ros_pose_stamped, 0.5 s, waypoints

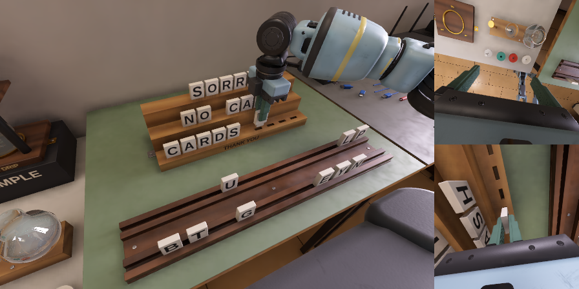R 556 -329 945, 0 0 -100, -100 1 0, 11. L 402 381 1117, 0 0 -100, 0 -100 0, 110. Base. Head -24 46. Camera 195 -33 1290, 63 -28 -72, -41 -91 0
right_pose: {position: {x: 0.5560, y: -0.3292, z: 0.9450}, orientation: {x: -0.704, y: 0.710, z: 0.001, w: 0.002}}
right_gripper: {position: 0.0113}
left_pose: {position: {x: 0.4025, y: 0.3813, z: 1.1170}, orientation: {x: -1.000, y: 0.000, z: 0.000, w: 0.000}}
left_gripper: {position: 0.1100}
base: {forward: 0.0000, left: 0.0000, turn_left: 0.000}
head: {pan: -0.420, tilt: 0.804}

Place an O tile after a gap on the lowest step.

right_pose: {position: {x: 0.5567, y: -0.3288, z: 0.9347}, orientation: {x: -0.707, y: 0.707, z: 0.000, w: 0.000}}
right_gripper: {position: 0.0003}
left_pose: {position: {x: 0.4024, y: 0.3813, z: 1.1175}, orientation: {x: -1.000, y: 0.000, z: 0.000, w: 0.000}}
base: {forward: -0.0002, left: -0.0005, turn_left: -0.001}
